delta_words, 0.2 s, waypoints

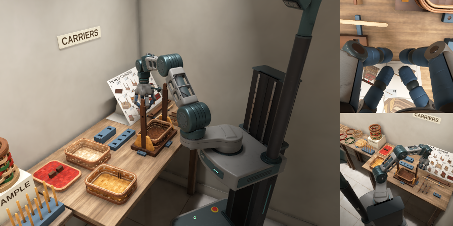R -135 726 1371, 0 100 0, -94 0 -35, 20, tips 0 -21 156, 19 0 155, 0 19 155, -19 0 155. Base. Camera 1646, 1 49 87, 100 -2 0

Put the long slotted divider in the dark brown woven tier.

R right 32 down 6 away 21 tipaway 0 open 10t500496502i506500503m500506503r494500503 B500500500
